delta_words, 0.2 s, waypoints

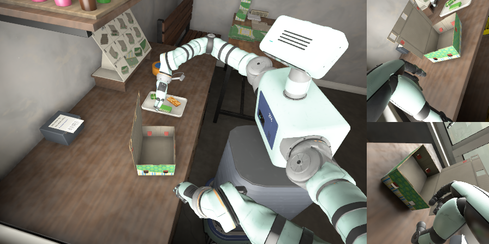R -68 600 674, -25 97 1, -11 -2 -99, 22, tips 13 15 91, 13 63 91, 6 36 62. L 55 557 231, 0 100 0, 72 0 -69, 60, tips 13 10 103, 13 -89 104, 5 -36 62. Base. Camera 725, 6 71 70, 100 -8 0

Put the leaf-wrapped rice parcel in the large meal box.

R left 2 up 17 away 45 tipnear 1 cw 5 tipright 7 open 1t500499500i500499500m500500500 L right 0 tipaway 0 open 1t501501500i500500500m500500500 B500500500
